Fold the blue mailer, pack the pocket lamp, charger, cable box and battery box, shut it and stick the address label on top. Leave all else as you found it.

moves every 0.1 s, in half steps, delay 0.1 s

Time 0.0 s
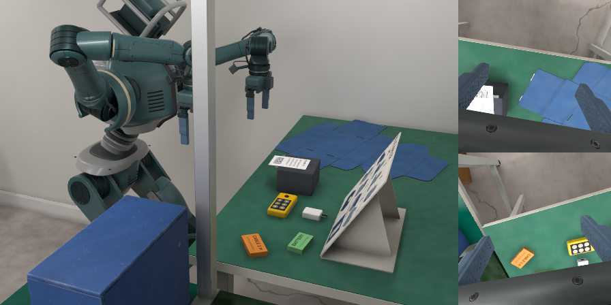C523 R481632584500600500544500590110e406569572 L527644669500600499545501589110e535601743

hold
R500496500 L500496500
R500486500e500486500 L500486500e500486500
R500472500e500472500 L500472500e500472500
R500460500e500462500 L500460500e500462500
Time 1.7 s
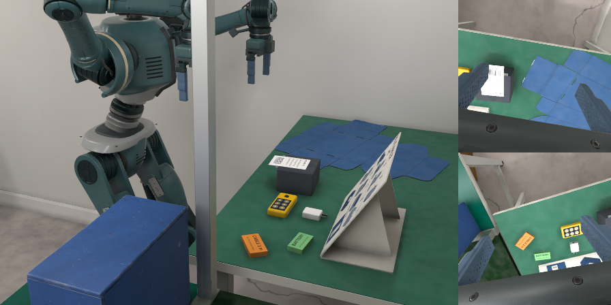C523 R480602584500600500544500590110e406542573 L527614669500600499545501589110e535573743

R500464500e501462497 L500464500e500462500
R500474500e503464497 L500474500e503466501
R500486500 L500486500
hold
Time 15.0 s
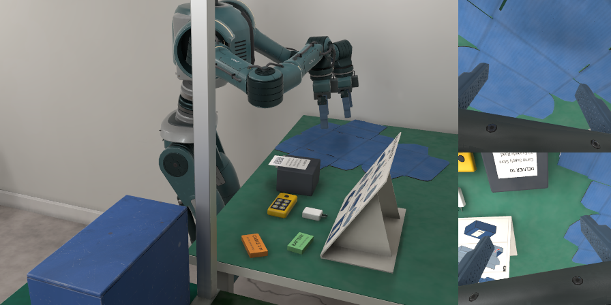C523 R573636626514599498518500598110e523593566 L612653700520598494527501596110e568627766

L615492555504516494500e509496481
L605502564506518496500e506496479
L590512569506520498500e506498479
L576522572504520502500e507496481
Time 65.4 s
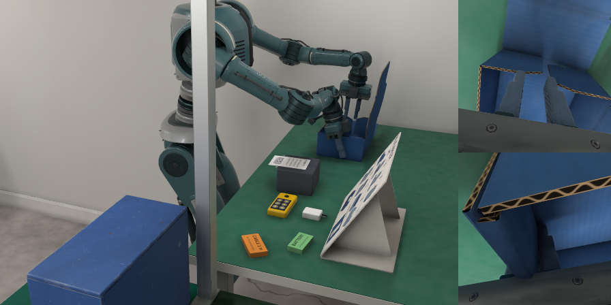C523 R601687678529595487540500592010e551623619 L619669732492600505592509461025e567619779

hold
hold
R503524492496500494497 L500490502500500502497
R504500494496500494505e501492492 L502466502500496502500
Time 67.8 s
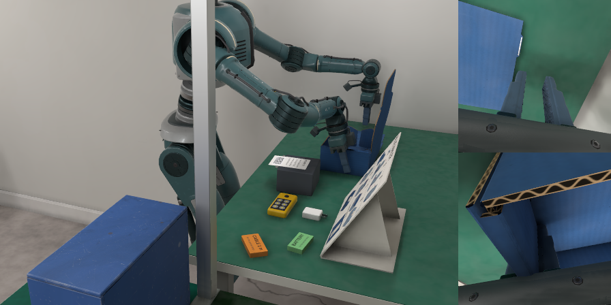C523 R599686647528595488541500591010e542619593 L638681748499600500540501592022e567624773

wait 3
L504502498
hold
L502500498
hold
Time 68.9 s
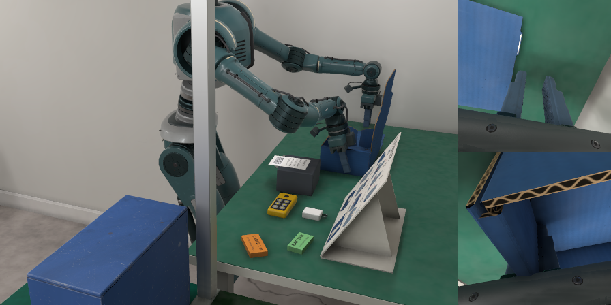C523 R598686647528595488541500591010e542619593 L640684747500600500541500591022e568624772

L504526498
hold
L500508500
L500508500500500500500
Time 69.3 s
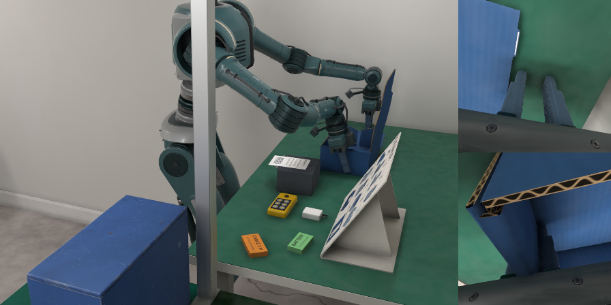C523 R598686647528595488541500591010e542619593 L641688747500600500541500591022e569624768

hold
hold
L498506494
L495504488
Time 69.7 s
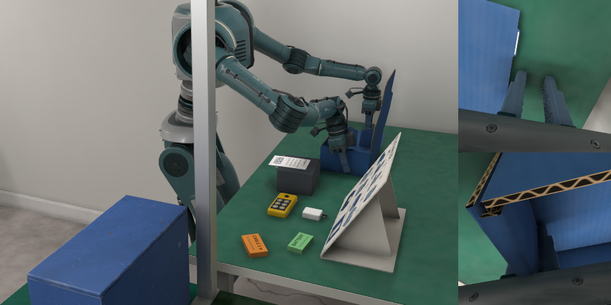C523 R598686647528595488541500591010e542619593 L641688747500600500541500591022e569625768

L493502485
L493500485
L495494492
L498486494
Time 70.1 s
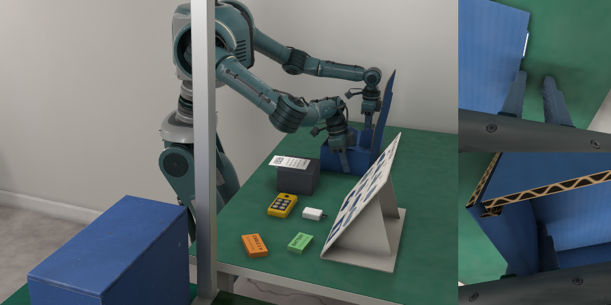C523 R598687647528595488540500591010e542619593 L640688745500600501541499591022e568625768

L497476492
L497466488
L494458480e503486512
L490454475
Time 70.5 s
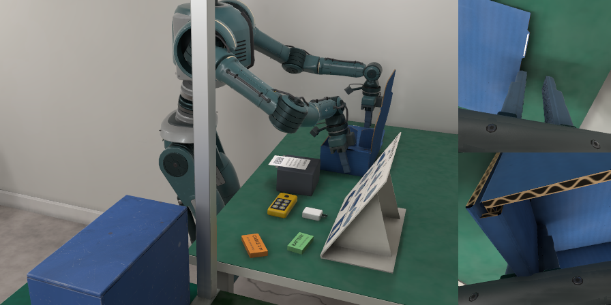C523 R598687647528595488541500591010e542619593 L639682744501600501541499591021e568625770

L485456467
L483462459
L480478449496500498500
L475496442494500494500
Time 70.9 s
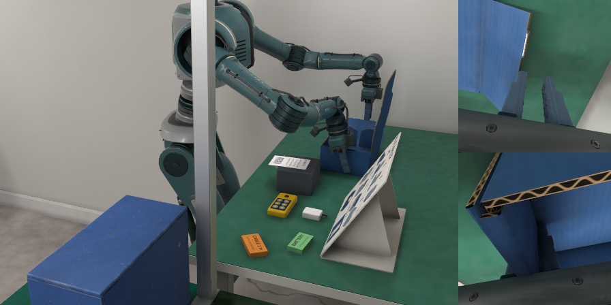C523 R598687647528595488541500591010e542619593 L637673739501600501541498591021e569622772

L473508436493500491500
L478506448493500491500
L487500469496500494500
L495500488
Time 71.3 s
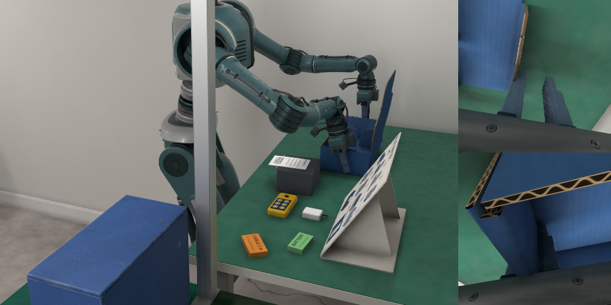C523 R598687647528595488541500591010e542619593 L632673727507600497541500591022e566626772

hold
hold
L493482491498500496540
L486464479495500492540
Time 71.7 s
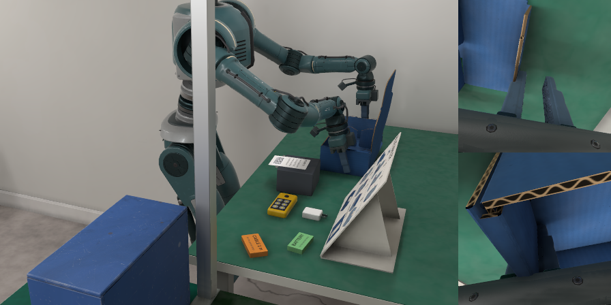C523 R598687647528595488540500591010e542619593 L631672727508600497541500591022e566627772

L484456469495500492540
L485460467497500492540
L485466461498500494540
L481474457498500496537
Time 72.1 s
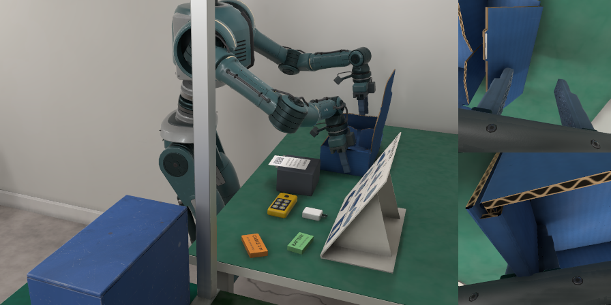C523 R598687647528595488540500592010e542619593 L628663720515599494541499591058e565627773

L480486453
L480498451
L480506449
L478514450
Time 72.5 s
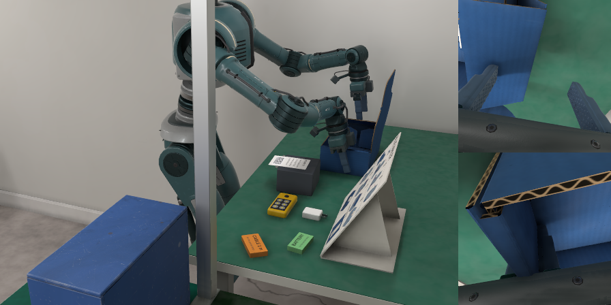C523 R598687647528595488540500592010e542619593 L624661711516598493541500591090e566628769

L480522453
L483526459
L485530465
L488530473
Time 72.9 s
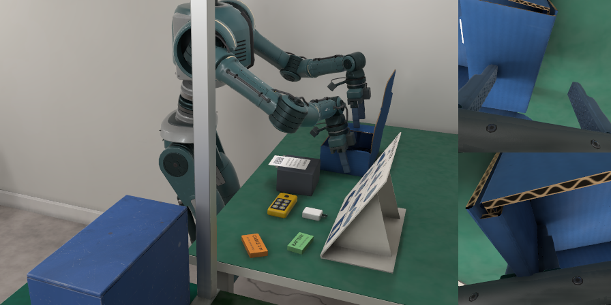C523 R598687647528595488540500592010e542619593 L619665701516599493541500591090e566630763

L493520483
hold
hold
hold
L500508498500500500460
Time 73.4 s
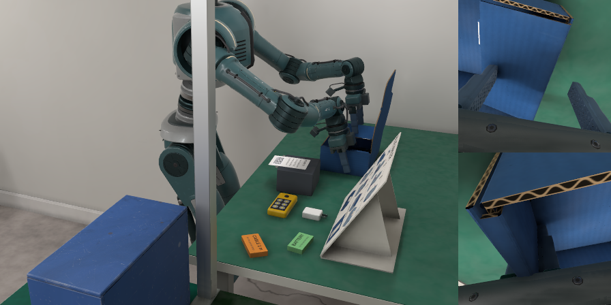C523 R598687647528595488540500591010e542619593 L618668698516599493541500591090e566632761

L500512494
L500514494500500498500
L500512496498500496500
L504516498498500494500
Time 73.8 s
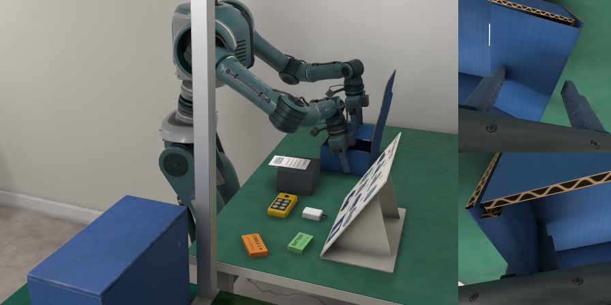C523 R598687647528595488540500591010e542619593 L618670697516598493541500591067e565633760

L506522498497500492500
L510530495495500490500e491508513
L512534497495500488500
L516534501495500486500
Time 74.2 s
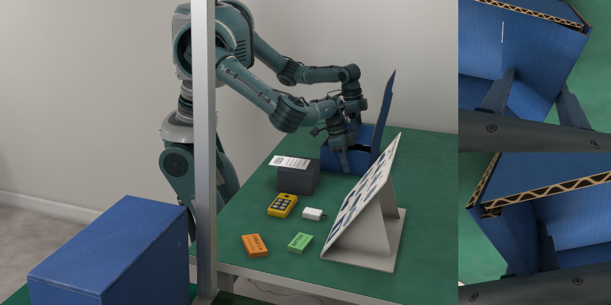C523 R598687647528595488541500591010e542619593 L618674696522597490541500591050e563635762

L516532503495500486500
L521528508495500490500
L523522514498500494500
L517512511
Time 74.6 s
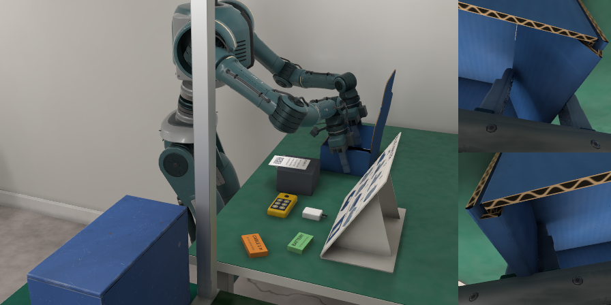C523 R598687647528595487541500591010e542619593 L622680697530594486541500591050e560637765

hold
hold
L504502502502500500460
L504502502502500500460
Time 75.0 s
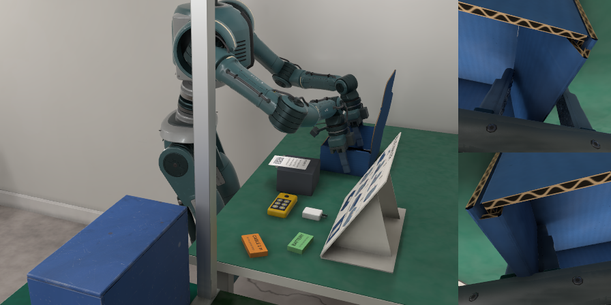C523 R598687647528595487541500591010e542619593 L623682698531594486541500591051e560637765

L504500502500500500460
L506500506502498498468
L507498507502498498500
hold
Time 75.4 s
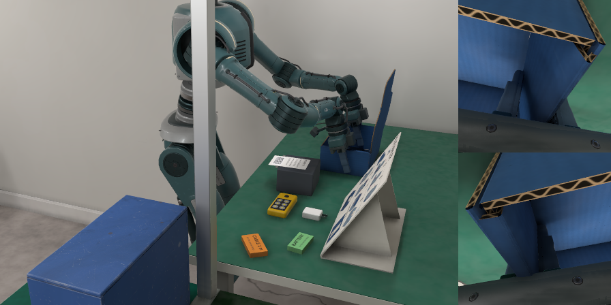C523 R598687647529595488540499591010e542619593 L623682698531594485542501591024e560638765

hold
hold
hold
L504498500500500500497
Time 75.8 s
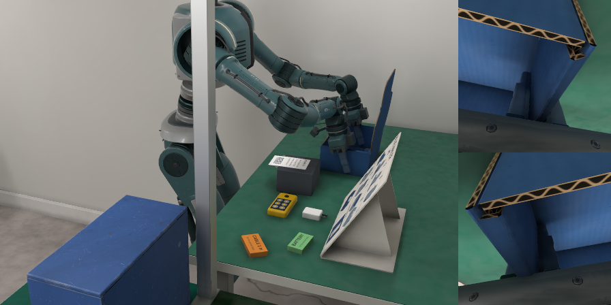C523 R598687647528595488540500591010e542619593 L623682699531594486541500591011e560637766

hold
hold
hold
hold
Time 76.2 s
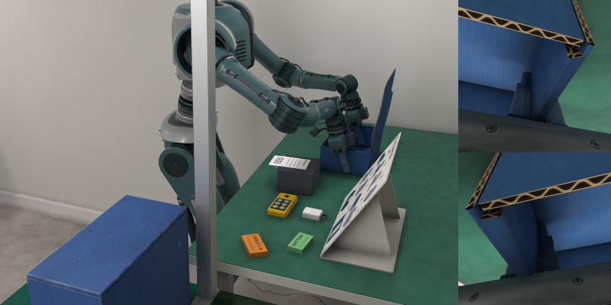C523 R598687647528595488541499591010e542619593 L624682699531594486541500591010e560637765

L502498500500500500496
L502498500500500500509
hold
hold
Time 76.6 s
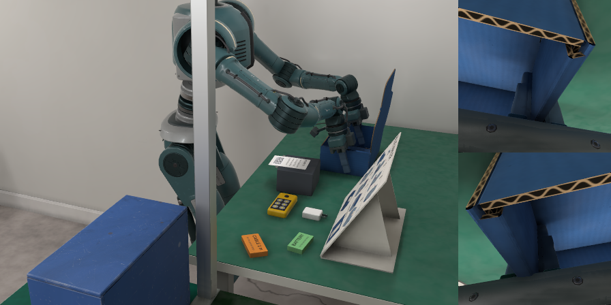C523 R598687647529595488541499591010e541619593 L624682699532594488541498591008e560637765

L502510502
L502518504
L502522504
L502524504
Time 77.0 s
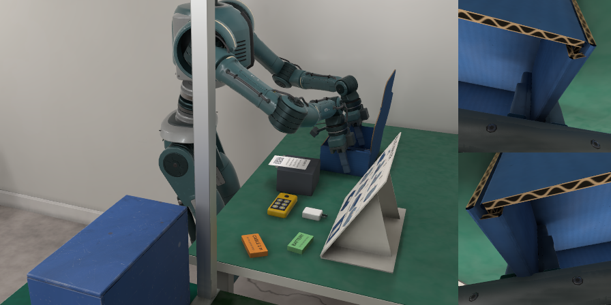C523 R598687647528595487541500591010e542619593 L624683699531594486541499591009e560638765

L500530504
L500534504
L500540504
L500546504
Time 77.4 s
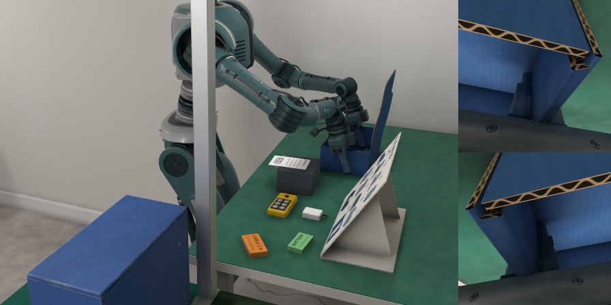C523 R598687647528595487541500591010e542619593 L624685699532594486541500591009e559638765

L500544504
hold
hold
R500508496 L500518504500500500500
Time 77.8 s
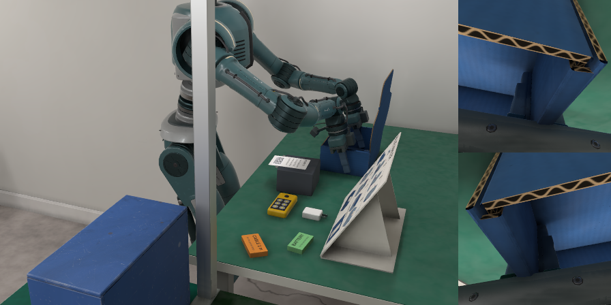C523 R598687647528595487541500591010e542619593 L624685699531594486541500591010e559638765

R500498496 L500498502
R495496488 L498494494
R492496479 L495494484
R488500471 L492500477
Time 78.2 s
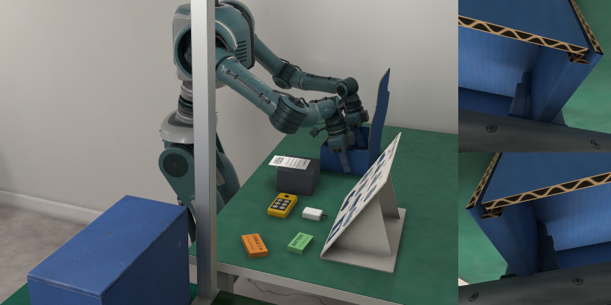C523 R598686646530594486541500591010e541619592 L623685698530594486541500591010e560638765

R485502467 L490502473
R483502465e482488471 L488502471
R483504467 L488502471
R486506471 L490506477
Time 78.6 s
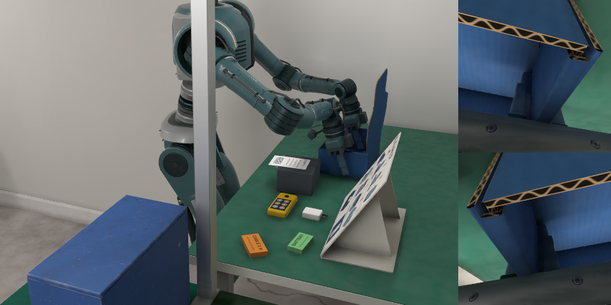C523 R596686640531594486541500591010e538618587 L621684692531594486541500591009e560639761

R488508477 L493508483
R493508485500498500500 L495508490
hold
hold
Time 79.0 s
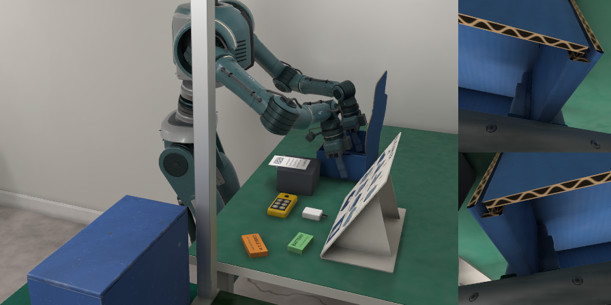C523 R594686636530594486541500591010e535617583 L619685688531594486541500591010e560640758

R500500500500500500500 L500500500500500500500
hold
hold
hold
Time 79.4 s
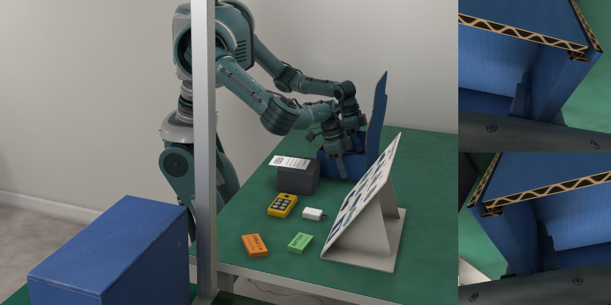C523 R594686635530594486541500591010e535617583 L619684687530594486542500591009e560640757

hold
R500502500500500500540 L500502500500500500525
R500504496500498500540 L500504500
R498506494498498498540 L500506500500498498500
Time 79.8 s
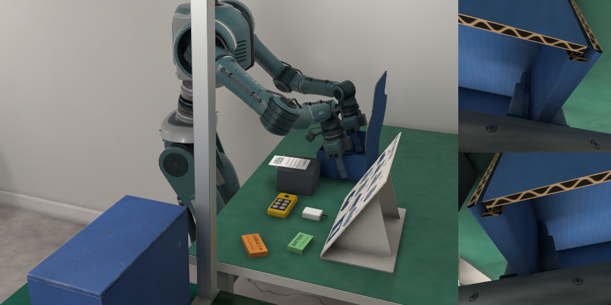C523 R594685635530594486541500591016e535617583 L619684687530594486542500591016e560640758

R496508496498500498540
R496508498500500500540
R498508498500500500540
R498506498500500500536
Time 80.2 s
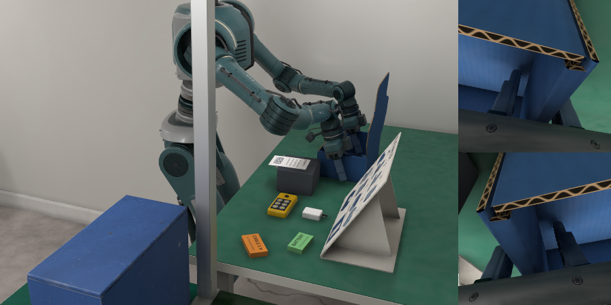C523 R594686635531594486541500591052e535617583 L619685688531594486541500591034e560640758

hold
hold
R498506498498498498500
hold
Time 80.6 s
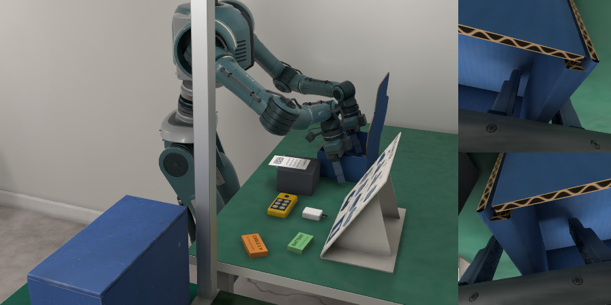C523 R594686635530594486541500591083e535617583 L619685688531594486541500591034e560640758

R498506498
R498502498 L500494498
R498488498 L500468498
R498472498500500498500 L500436500
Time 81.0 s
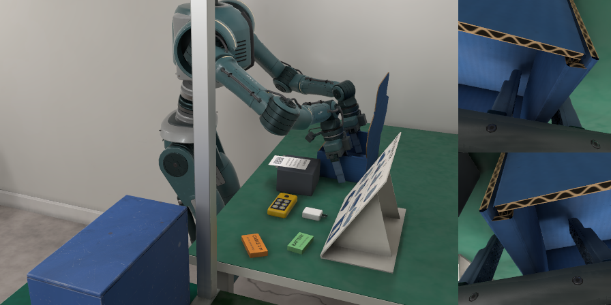C523 R593685635530594486540501592083e535617583 L619684687531594486541500591034e560640758

R502458500 L500412500
R502452502 L492402501500500502500
R500448502 L470400504502496506500
R500444500 L445408510503494510500
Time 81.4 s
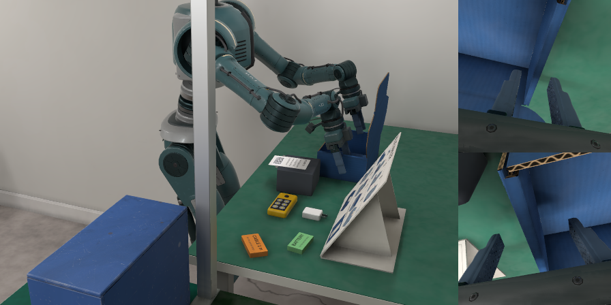C523 R593676635531594486540501592083e535614581 L618664688531594486540500591034e564635758

R500438500e507468491 L419422512503490514500e517478509
R498434500500498504500 L401434516505488518500e526460522
R492434499503494512500 L393440519507488517500e532442528
R486440495505488518500 L393440519506488520500e534434525
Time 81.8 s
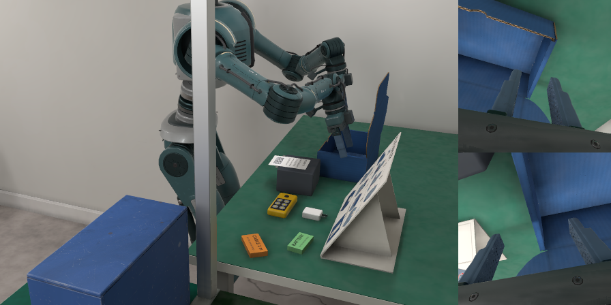C523 R593663635529595486539501592083e536608579 L600648691522597491534501594034e568629760

R481446493508482523500 L391440519506488520500e536428519
R479450492510480529500 L391440519506488520500e533424511
R481454491508482527500 L393438519506488520500e531422506
R483460493508484523500 L401442518506488520500e526416502
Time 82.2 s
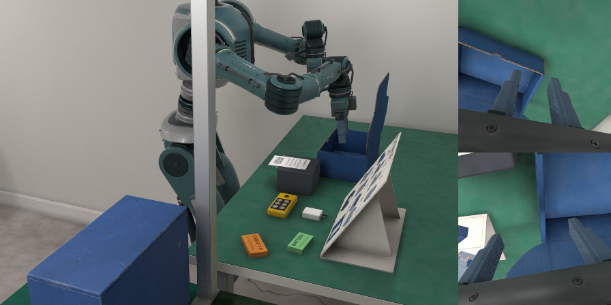C523 R589651633513599495527501596083e536601577 L577634695511599496525501597034e575614764

R486470495506488520500 L415452515505490518500e522420504
R490478495503492514500 L437466511505492514500e514436501
R494490496503496508500 L466482507e506466500
hold
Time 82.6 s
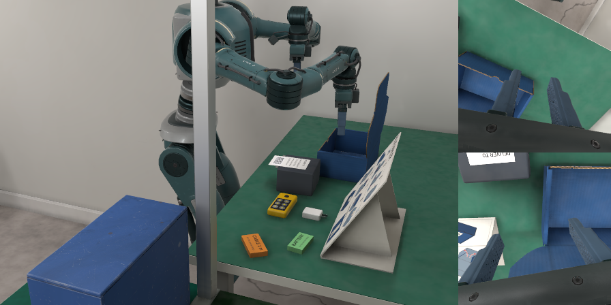C523 R586645632500600500518500598083e536597577 L561625698502600501519499598034e580598765

R500502500
hold
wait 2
R500500500 L498500500
R500498500
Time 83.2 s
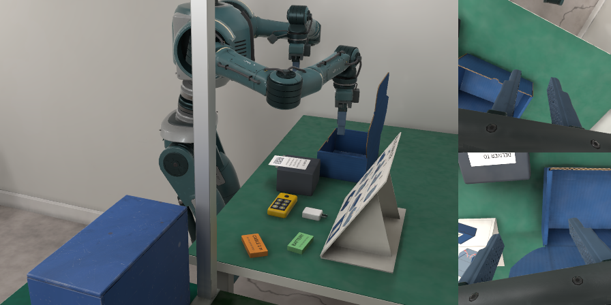C523 R586645632500600500518500598083e536597577 L560624698501600501518499598034e580597765

hold
hold
hold
B500499498
B499493490
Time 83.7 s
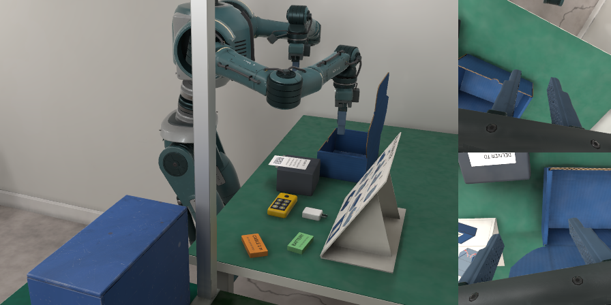C523 R586644632500600500518500598083e536597577 L560624698501600501518499598034e580597765

B498485477
B496478466
R498502496500500500500 B495475462
B496477466
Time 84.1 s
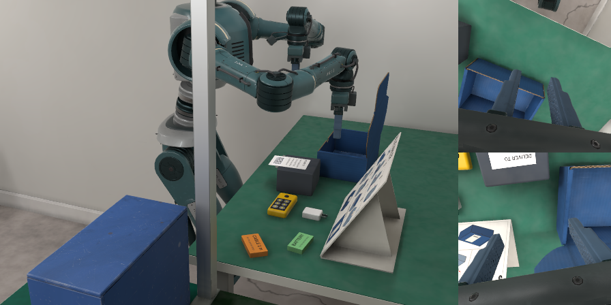C523 R581644621500600500524500597083e527597568 L559625688500600500524500597034e582597754

B498484475
hold
hold
hold
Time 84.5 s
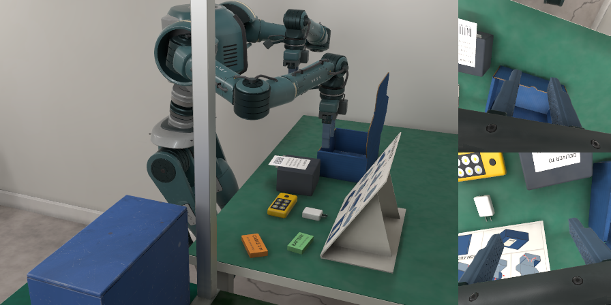C523 R572645606500600500532500595083e515597558 L555624674501600501532499595034e584597739

hold
hold
hold
hold
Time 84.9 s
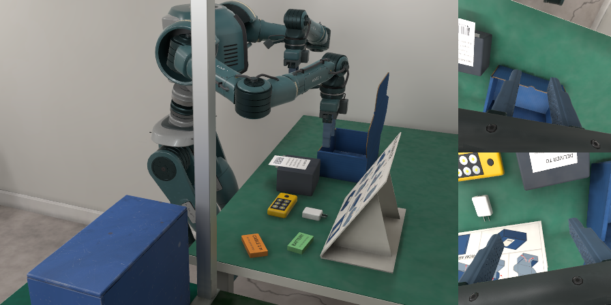C523 R572645607500600500531500595083e516597559 L556624676501600501531499595034e584597740

R500498500 L500498500
R500490500e500490500 L500490500e500490500
R500474500e500474500 L500474500e500474500
R500462500e500462500 L500462500e500462500
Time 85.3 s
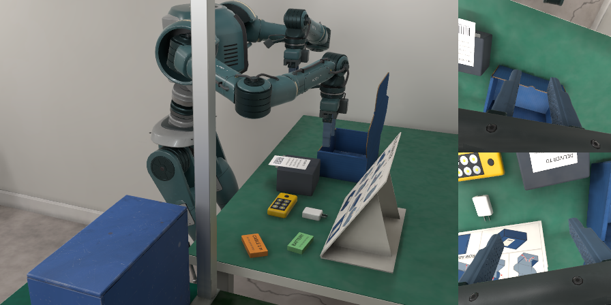C523 R572644607500600500531500595083e516596559 L556624676500600501531499595034e584596740

R500462500e500460500 L500462500e500462500
R500474500e500472500 L500474500e500472500
hold
hold
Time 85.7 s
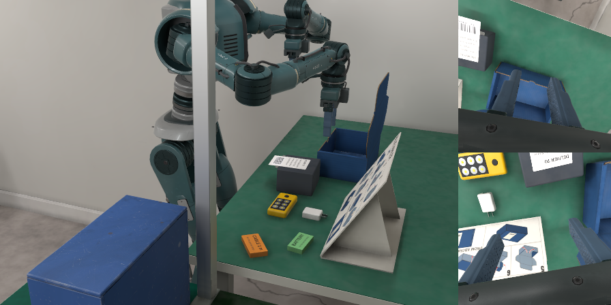C523 R572636607500600500531500595083e516589559 L555616676501600500531499595034e584589740

R484518491502480498500
R465536481503456493500
R451550474504440491500
R447556471504432491500
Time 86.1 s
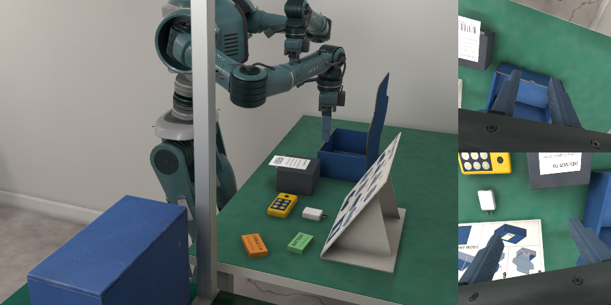C523 R569640605502600501516499599083e511590556 L556616676501600500531499595034e584589740

R444560469504428489500
R442560470504428489500
R440560470504426489500e417496477
R443560472506426490500
